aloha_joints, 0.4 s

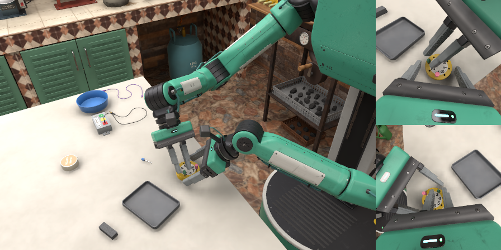R joints 46 23 -34 82 -109 85 -48, 689 -116 44, 10 60 -79, 99 -17 0, 21. L joints 44 9 -56 90 -149 61 14, 664 -116 20, 51 -53 -68, -71 -70 0, 88. Torso joints 585. Camera 1008 416 686, -42 -66 -62, -82 57 -5
[0.775, 0.151, -0.976, 1.562, -2.602, 1.064, 0.253, 0.80, 0.800, 0.406, -0.590, 1.426, -1.906, 1.487, -0.837, 0.19, 0.585]

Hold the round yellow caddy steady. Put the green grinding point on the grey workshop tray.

[0.771, 0.147, -0.978, 1.559, -2.619, 1.060, 0.262, 0.80, 0.798, 0.404, -0.592, 1.423, -1.908, 1.482, -0.840, 0.19, 0.585]
